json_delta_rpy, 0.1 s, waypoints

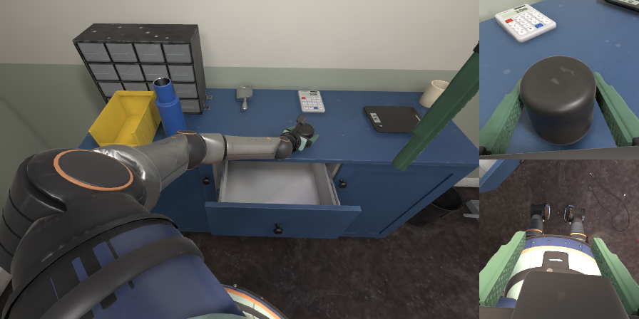R 285 4 1263, 0 0 -100, 0 -100 0, 80. L 691 336 840, 90 16 -40, 18 -98 0, 73. Camera 93 57 1404, 44 47 -76, 73 -68 0

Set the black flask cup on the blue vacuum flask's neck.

{"right": {"position": {"x": -0.3, "y": -0.1, "z": 0.2}}, "left": {"position": {"x": -2.3, "y": 2.7, "z": 14.7}, "rotation": {"roll": 0.2, "pitch": -0.1, "yaw": -0.6}, "grip": 0.79}}
